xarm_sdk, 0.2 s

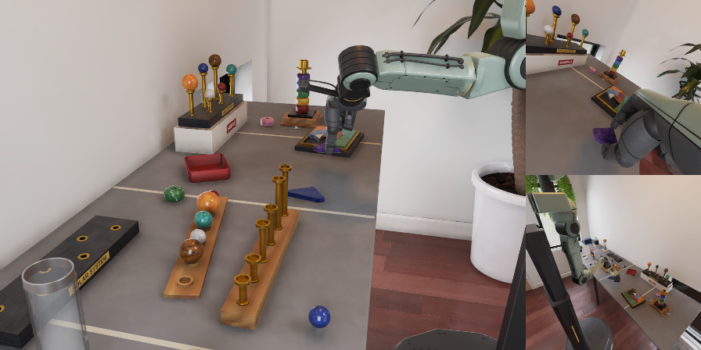R 443 -47 83, 12 -14 -98, -1 -99 14, 20, tips 19 29 149, 20 82 150, 8 54 76, -13 51 68. Base. Camera 431 1057 452, 14 -91 -38, -99 -16 0
arm.set_servo_cartesian([442.6, -47.4, 83.2, 171.6, -6.9, 0.6])
arm.set_gripper_position(146)
arm.move_thumb(19.2, 29.4, 148.5)
arm.move_index(19.9, 82.3, 150.1)
arm.move_middle(8.3, 54.1, 76.0)
arm.move_ring(-13.3, 51.2, 68.0)
base.move(0.0, 0.0, 0.0)

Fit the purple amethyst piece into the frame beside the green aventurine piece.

arm.set_servo_cartesian([443.7, -97.7, 80.2, 170.2, -7.3, -14.3])
arm.set_gripper_position(37)
arm.move_thumb(20.2, 40.2, 146.5)
arm.move_index(20.9, 71.5, 147.9)
arm.move_middle(8.3, 54.2, 76.7)
arm.move_ring(-13.3, 50.9, 68.7)
base.move(0.1, 0.0, 0.0)
